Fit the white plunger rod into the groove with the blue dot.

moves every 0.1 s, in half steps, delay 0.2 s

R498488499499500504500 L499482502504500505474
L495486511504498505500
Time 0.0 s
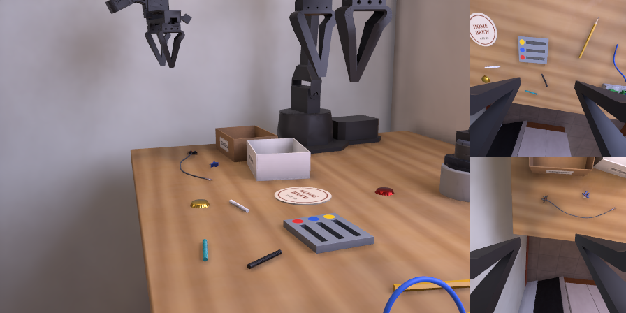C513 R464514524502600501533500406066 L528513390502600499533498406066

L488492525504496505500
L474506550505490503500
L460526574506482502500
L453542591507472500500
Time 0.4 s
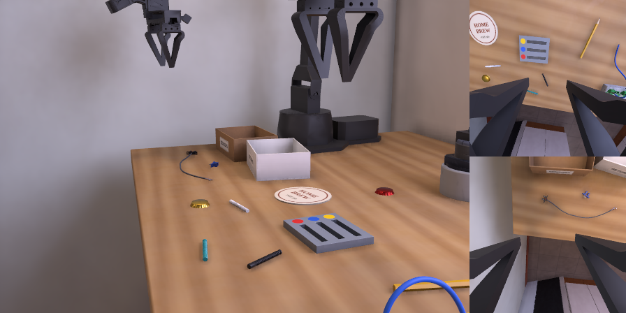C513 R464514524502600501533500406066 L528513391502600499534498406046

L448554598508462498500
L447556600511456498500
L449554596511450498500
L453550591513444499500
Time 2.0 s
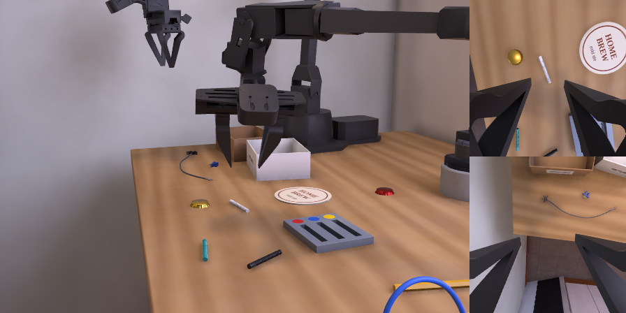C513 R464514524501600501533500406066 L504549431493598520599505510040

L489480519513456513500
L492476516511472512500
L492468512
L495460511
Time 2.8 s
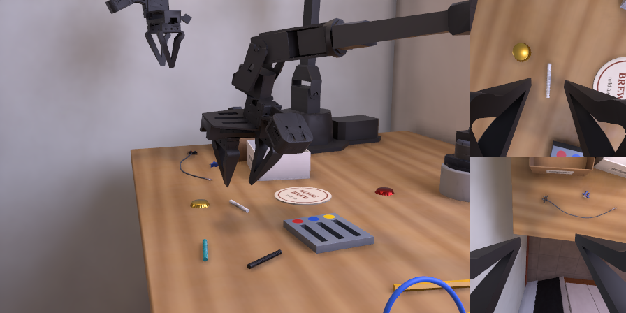C513 R464514524501600501533500406066 L502557433481596521589508544040

L497476508504498505500
L497502505502500504500
L498518503
L498528503501500503500
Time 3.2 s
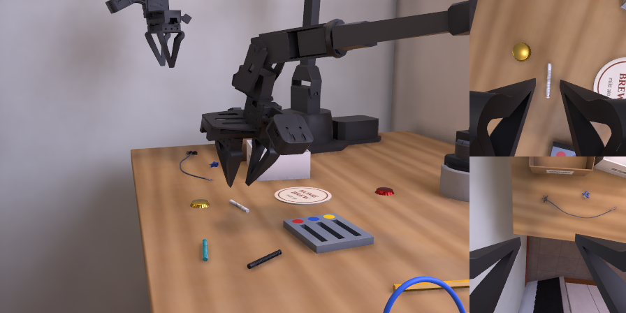C513 R464514524501600501533500406066 L502557433481596521589508545030

L498526503
L498516503
hold
hold
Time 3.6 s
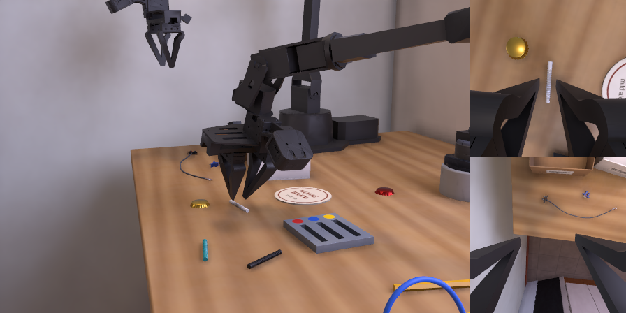C513 R464514524501600501533500406066 L502562433481596520589508545020

hold
hold
L498482506
L497478508504500505500
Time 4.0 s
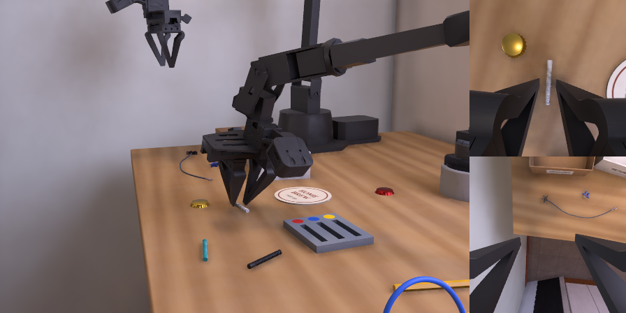C513 R464514524501600501533500406066 L502564433481596520589508545020

L497476508
L497474508
hold
hold
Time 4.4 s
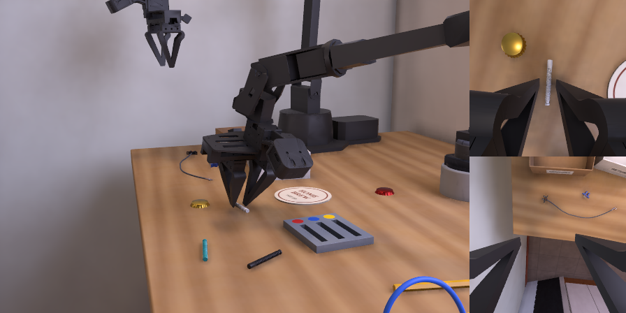C513 R464514524501600501533500406066 L502565433481596520589508545020

L497470508505500503480
hold
hold
hold
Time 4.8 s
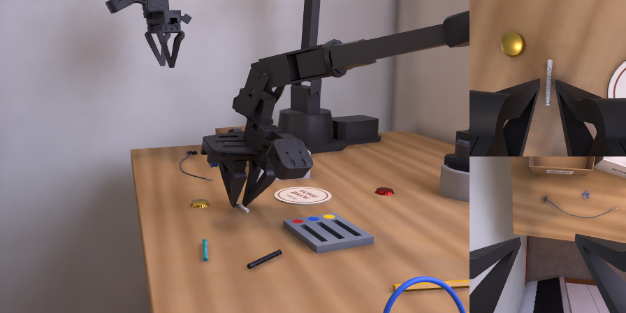C513 R464514524501600501533500406066 L502565433481596520589508545014

hold
hold
L494458506504500505500
L491436506506500509500
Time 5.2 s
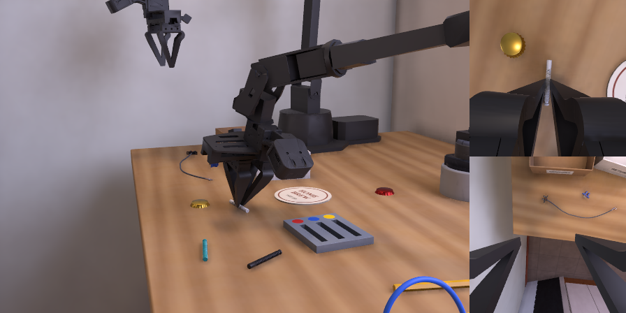C513 R464514524501600501533500406066 L502565433481596520589508545005

L494418501
L502406489507502507500
L514402476508504506500
L526410462508508503500
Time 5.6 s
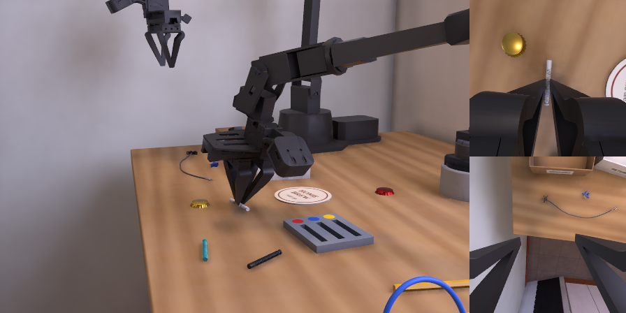C513 R464514524501600501533500406066 L502563433481596520589508545005

L532422452508508503500
L540430445509508501500
L545438441509506501500
L550444437509508501500
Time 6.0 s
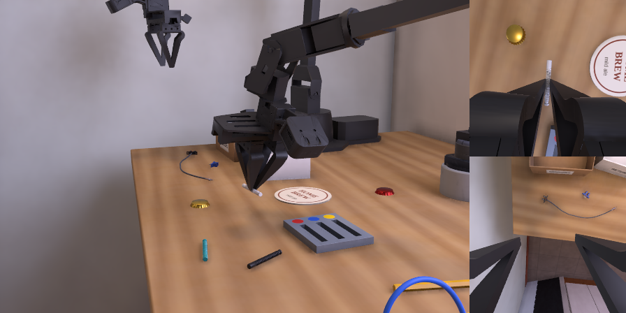C513 R464514524501600501533501406066 L508556427484596522591506541005

L553452432508508503500
L556460427508508503500
L560468425509508501500
L565476426509508501500
